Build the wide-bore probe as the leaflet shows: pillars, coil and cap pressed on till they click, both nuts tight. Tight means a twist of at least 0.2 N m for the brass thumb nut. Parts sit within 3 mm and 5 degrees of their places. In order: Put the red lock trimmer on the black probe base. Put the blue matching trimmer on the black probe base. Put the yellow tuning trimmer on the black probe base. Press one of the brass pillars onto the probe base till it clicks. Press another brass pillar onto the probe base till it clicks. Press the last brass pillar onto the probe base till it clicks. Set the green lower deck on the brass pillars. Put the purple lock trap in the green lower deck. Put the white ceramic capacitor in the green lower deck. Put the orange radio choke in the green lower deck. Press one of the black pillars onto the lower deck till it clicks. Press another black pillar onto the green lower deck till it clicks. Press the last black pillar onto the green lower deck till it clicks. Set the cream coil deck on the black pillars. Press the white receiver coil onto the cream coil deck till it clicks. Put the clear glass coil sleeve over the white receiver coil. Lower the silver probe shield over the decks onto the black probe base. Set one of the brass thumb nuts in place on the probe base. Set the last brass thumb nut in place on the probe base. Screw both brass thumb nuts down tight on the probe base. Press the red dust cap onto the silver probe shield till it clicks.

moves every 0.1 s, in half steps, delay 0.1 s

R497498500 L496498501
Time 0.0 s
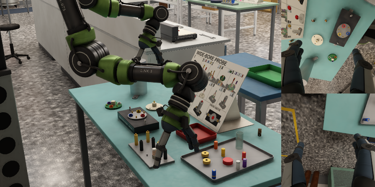C520 R518641501500600500579500562126t500425646i512574647m488574647e454578548 L501624679500600500421500438126t500575645i512426647m488426647e436541668

R500500507500496500500 L498500507501502494500
R506504518500490500500 L503506518505502486500
R514512539500476500500 L503512538509510476500
R522518561500460500500 L498518561515518466500
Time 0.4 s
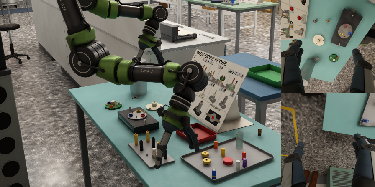C520 R519642502500600500576500564126t500425646i512574647m488574647e454578548 L502625681504600501421504439126t500575645i512426647m488426647e434543668

R530524577500446500500 L484518579518532464500
R536526585499436498500 L469516590522544466500
R537528587500430497500 L453510592525554474500
R536530585502428499500 L442506590530560483500
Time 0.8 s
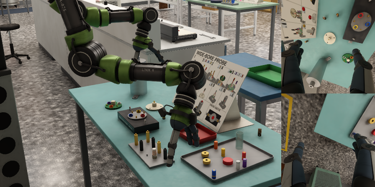C520 R525646515499600500553501585126t500425646i512574647m488574647e452579553 L500628694525596509414526457126t500575645i512426647m488426647e422556668

R536528583502426499500 L426504582528562494500
R535528581500426500500 L413502577526564505500
R534526579500426497500 L398502568522562513500
R533524578500428497500 L386500564520558520500
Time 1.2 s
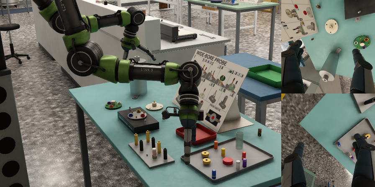C520 R531651529499600500512500599126t500425646i512574647m488574647e449580557 L488628709532594513406533496126t500575645i512426647m488426647e409566667

R533524578500428497500 L377500556516554525500
R532524576502428499500 L368500550511550529500
R533526578502428499500 L362500542505546531500
R533526578502426499500 L355502535499540533500
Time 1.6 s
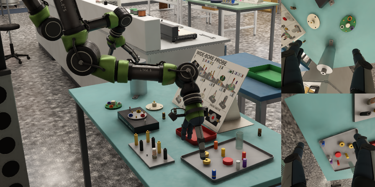C520 R537656543500600500469500595126t500425646i512574647m488574647e447580559 L467629718523597512406519529126t500575645i512426647m488426647e397573665

R534526579500426497500 L349502527494534532500
R534526579500426497500 L342502522489530533500
R536526583502428499500 L351502523487528527500
R537528587502428499500 L365504530490528520500t500499500i500501500m500501500
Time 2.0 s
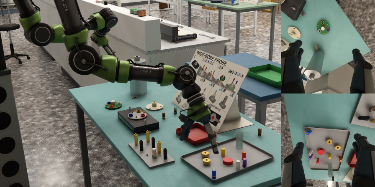C520 R543661556500600500432500573126t500425646i512574647m488574647e448580561 L441629723507600505412504547126t500575645i512426647m488426647e384577662

R540528587502430499500 L395504530494524512500t500491500i500509500m500509500
R539528586502436499500t500501500i500499500m500499500 L427504526498518507500t500488500i500512500m500512500
R534524572502448499500t500509500i500491500m500491500 L457502519500512503500t500489500i500511500m500511500
R524518557502462499500t500512500i500488500m500488500 Lt500489500i500511500m500511500
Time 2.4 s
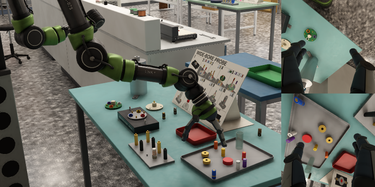C520 R550666571500600500409500541126t500426646i512573647m488573647e454578563 L424630727500600500419500558113t500566646i512436647m488436647e375580659

R516510535502476499500t500511500i500489500m500489500 Lt500489500i500511500m500511500
R506504518t500510499i500490499m500490499 Lt500489500i500511500m500511500
Rt500511500i500489500m500489500 Lt500489500i500511500m500511500
Rt500511500i500489500m500489500 Lt500489500i500511500m500511500
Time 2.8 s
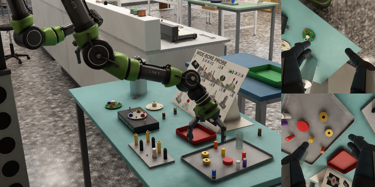C520 R552668577500600500404500527101t500440646i512558647m488558647e458577565 L423630728500600500420500560088t500553646i512448647m488448647e374580658

Rt500512500i500488500m500488500 Lt500489500i500511500m500511500
Rt500511500i500489500m500489500 Lt500489500i500511500m500511500
Rt500511500i500489500m500489500 Lt500489500i500512500m500512500
Rt500512500i500488500m500488500 Lt500488500i500512500m500512500
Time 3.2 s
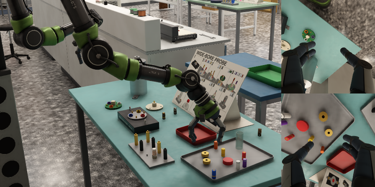C520 R552668577500600500404500527074t500454646i512545647m488545647e458577565 L423630728500600500420500560062t500540646i512461647m488461647e374580658

Rt500512500i500488500m500488500 Lt500488500i500512500m500512500
R498498497t500512500i500488500m500488500 Lt500487500i500513500m500513500
Rt500512500i500488500m500488500 Lt500494499i500505499m500505499
Rt500512500i500488500m500488500 Lt500483494i500513496m500513496
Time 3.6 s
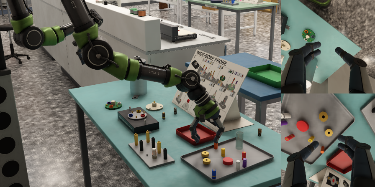C520 R552668577500600500404500527047t500468646i512531647m488531647e458577565 L423630728500600500420500560034t500526646i512475647m488475647e374580658

R497498500t500512500i500488500m500488500 Lt500495499i500504499m500504499
Rt500510497i500492498m500492498 Lt500485495i500512497m500512497
Rt500504500i500496500m500496500 Lt500505503i500498502m500498502
Rt500509497i500493498m500493498 B501499500
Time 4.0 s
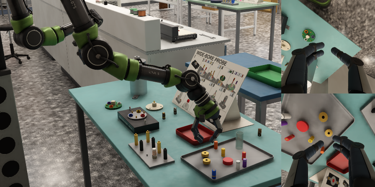C520 R552668577500600500404500527021t500481645i512519646m488519646e458577565 L423630728500600500420500560013t500514642i512484645m488484645e374580658

Rt500500501i500499501m500499501 B505492500
Rt500509497i500492498m500492498 B513480500
Rt500497502i500501501m500501501 B522467500
Rt500497501 B528458500
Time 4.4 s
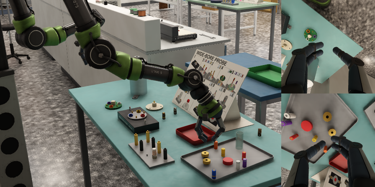C520 R557667576501600500404501527011t500487644i512514646m488514646e462577564 L427630727501600500420501560025t500521646i512480647m488480647e379580657

R511508494 B530454501
B530455501
Ri500501500m500501500 B526461500
B519471500
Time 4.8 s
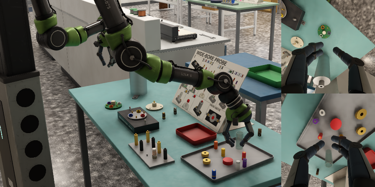C520 R582669568499600500404499527017t500482645i512516647m488516647e484577557 L453630719499600500420499560025t500522646i512480647m488480647e400580650

B510484500
hold
hold
hold
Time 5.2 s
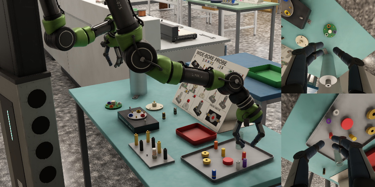C520 R587668566500600500404500527018t500482645i512517647m488517647e491578553 L458630716500600500420500560025t500522646i512480647m488480647e409580646

hold
L508500497
hold
hold
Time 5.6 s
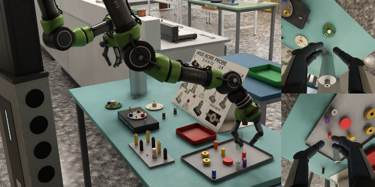C520 R587668566500600500404500527018t500482645i512517647m488517647e492577554 L457630717500600500420500560025t500522646i512480647m488480647e409580647

hold
hold
hold
hold
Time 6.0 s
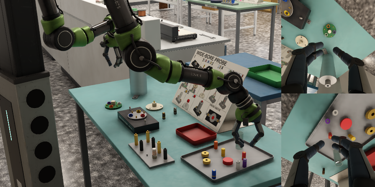C520 R587668566500600500404500527018t500482645i512517647m488517647e492577554 L457630716500600500420500560025t500522646i512480647m488480647e409580647

hold
R497496500
R496494501
hold
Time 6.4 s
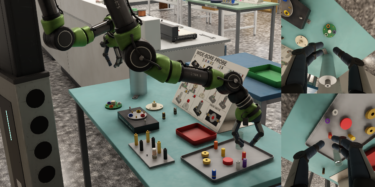C520 R587668566500600500404500527018t500482645i512517647m488517647e492577554 L458630717500600500420500560025t500522646i512480647m488480647e409580647

R496494501
hold
hold
hold
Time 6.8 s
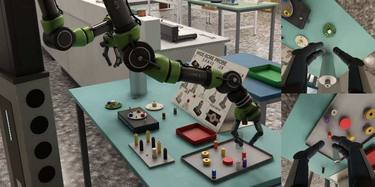C520 R586667566500600500404500527018t500482645i512517647m488517647e491578554 L457630717500600500420500560025t500522646i512480647m488480647e409580647

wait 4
R497512500
R497526500
R497536500
R497538500
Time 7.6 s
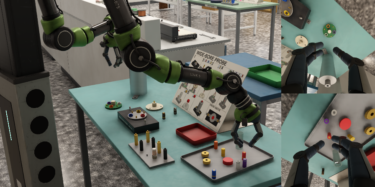C520 R586669566500600500404500527018t500482645i512517647m488517647e492577554 L457630717500600500420500560025t500522646i512480647m488480647e409580647

R497536500
R497532500
R499524498
R497518500t500504500i500496500m500496500
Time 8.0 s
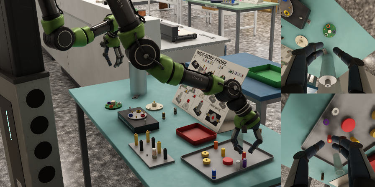C520 R586675566500600500404500527018t500482645i512517647m488517647e496576555 L458630717500600500420500560025t500522646i512480647m488480647e409580647

R499510498i500495500m500495500
Rt500504500i500495500m500495500
R497502500t500504500i500495500m500495500
Rt500504500i500495500m500495500
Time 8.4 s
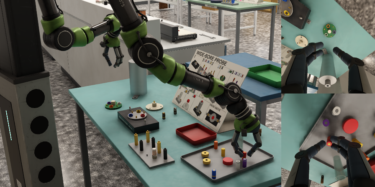C520 R586678566500600500404500527011t500486645i512513647m488513647e498575555 L458630717500600500420500560025t500522646i512480647m488480647e409580647

Rt500504500i500495500m500495500
Rt500499500i500500499m500495500
Rt500502499i500498499m500498499
Rt500506498i500495498m500497498
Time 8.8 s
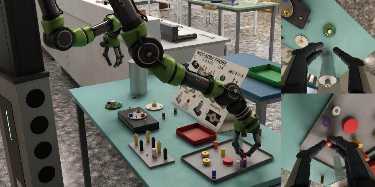C520 R586678566500600500404500527005t500488646i512510647m488509647e498575555 L457630717500600500420500560025t500522646i512480647m488480647e409580647

R499494498t500508497
R499484498
R491468504i500494498m500496499
R479454515t500505498m500496498
